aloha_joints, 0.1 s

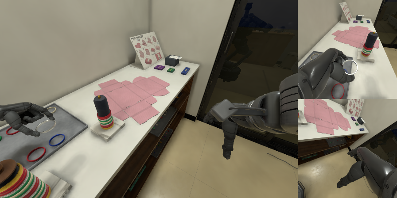R joints 98 55 -53 139 78 -108 74, 391 -194 978, 0 0 -100, 100 0 0, 96, tips 15 -12 123, 21 106 124, 4 106 125, -13 107 122, -28 104 102. L joints 90 92 -72 104 120 -55 13, 465 374 932, -4 -59 -81, -100 7 0, 36, tips 15 -12 125, 15 -82 125, 6 -44 66, -10 -42 59, -21 -40 53. Torso joints 171. Base. Camera 176 1 1266, 80 0 -60, 0 -100 0
[1.571, 1.599, -1.264, 1.813, 2.086, -0.952, 0.232, 0.38, 0.015, -0.012, 0.125, 0.015, -0.082, 0.125, 0.006, -0.044, 0.066, -0.010, -0.042, 0.059, -0.021, -0.040, 0.053, 1.714, 0.964, -0.930, 2.419, 1.359, -1.879, 1.300, 1.00, 0.015, -0.012, 0.123, 0.021, 0.106, 0.124, 0.004, 0.106, 0.125, -0.013, 0.107, 0.122, -0.028, 0.104, 0.102, 0.171, 0.000, 0.000, 0.000]

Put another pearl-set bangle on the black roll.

[1.644, 1.462, -1.228, 1.795, 2.018, -1.013, 0.372, 0.22, 0.015, -0.018, 0.125, 0.015, -0.077, 0.125, 0.006, -0.045, 0.066, -0.010, -0.041, 0.059, -0.021, -0.040, 0.053, 1.713, 0.965, -0.930, 2.419, 1.358, -1.878, 1.299, 1.00, 0.015, -0.012, 0.123, 0.021, 0.106, 0.124, 0.004, 0.106, 0.125, -0.013, 0.107, 0.122, -0.028, 0.104, 0.102, 0.172, 0.000, 0.000, 0.000]
